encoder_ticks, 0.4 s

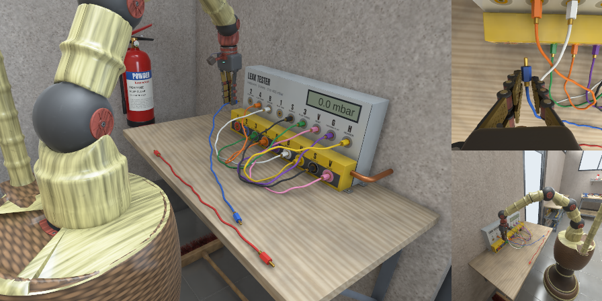R joints -20 34 19 66 -4 56 32, 736 237 180, 10 -2 -99, -18 -98 0, 16. Torso joints 253. Base. Camera -174 -527 527, 68 59 -43, 66 -75 4
1824,2435,2262,2795,2005,2685,2413,16,253,0,0,2048

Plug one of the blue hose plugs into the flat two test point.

1833,2500,2297,2782,1992,2595,2454,0,252,0,0,2048
